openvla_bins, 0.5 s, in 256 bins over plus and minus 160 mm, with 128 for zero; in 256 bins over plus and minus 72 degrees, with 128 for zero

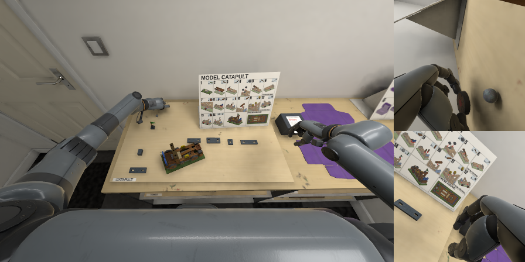R 424 34 566, 1 55 84, 0 -84 55, 13, tips 17 26 124, 25 67 125, 6 44 75, -13 40 67. L -232 -167 864, 1 -19 98, -98 20 5, 20, tips 16 -21 108, 26 -70 109, 6 -44 68, -13 -41 60. Base. Head 0 56. Camera 660, 0 -56 -83

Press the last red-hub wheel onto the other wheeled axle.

128 107 96 128 128 128 36 128 128 128 128 128 128 128 128 128 128 128 128 128 106 96 128 128 128 13 129 128 128 129 128 128 128 128 126 128 127 126 128 128 128 128 128
